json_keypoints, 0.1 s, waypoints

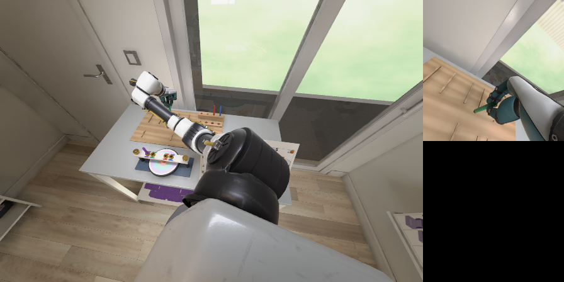R 493 -569 1035, 1 -1 -100, 11 -99 1, 3, tips 15 36 124, 24 53 125, 6 54 125, -10 43 56, -22 42 51. Base. Head -67 53. Camera 21 -74 1549, 23 -55 -80, -92 -39 0
{"arm": {"points": [492.1, -568.5, 1154.5, 492.0, -557.9, 1034.4, 494.4, -580.5, 1034.6], "thumb": [15.3, 35.8, 123.8], "index": [23.6, 53.2, 125.5], "middle": [6.1, 53.6, 125.4], "ring": [-10.0, 43.0, 55.7], "little": [-22.0, 42.1, 51.0]}, "base": [0.0, 0.0, 0.000], "head": [-1.170, 0.926]}

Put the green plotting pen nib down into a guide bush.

{"arm": {"points": [488.6, -458.6, 1161.1, 486.5, -448.8, 1041.0, 491.9, -468.8, 1041.1], "thumb": [15.8, 45.7, 120.8], "index": [22.6, 47.2, 123.5], "middle": [5.8, 48.4, 123.1], "ring": [-10.3, 42.4, 56.0], "little": [-21.4, 41.7, 51.2]}, "base": [-0.2, 0.0, 0.000], "head": [-1.157, 0.920]}
